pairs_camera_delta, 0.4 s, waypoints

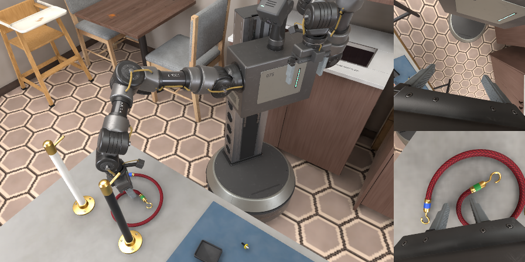R -246 217 1125, 20 63 75, 39 65 -65, 48. L 362 -186 1013, 4 70 72, 94 -28 22, 110. Camera 969, -4 -70 -72

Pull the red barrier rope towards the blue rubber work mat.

R: position x=+1 y=+3 z=+4 rotation rx=-0.1 ry=+0.0 rz=+0.1 | L: position x=+1 y=+0 z=+0
